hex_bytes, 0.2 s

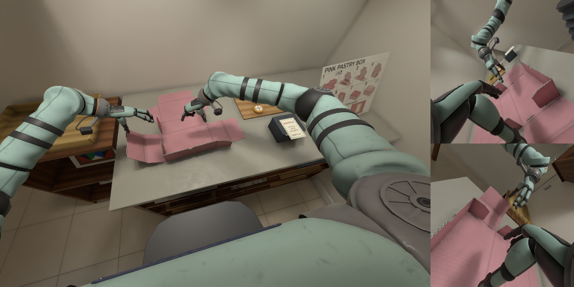R -83 476 416, -4 100 3, -100 -4 -1, 60, tips 13 -10 103, 13 88 104, 5 37 62. L -285 445 356, 17 98 7, -89 19 -41, 81, tips 13 11 103, 18 -90 104, 3 -89 105. Base. Head -14 53. Camera 1397, 2 85 53, 100 -2 0

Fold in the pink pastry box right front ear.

8AF70F8157947A79BA40E8008008008008008008008008007FA5D685A7237E87B3000800800800800800800800800800800800800800800
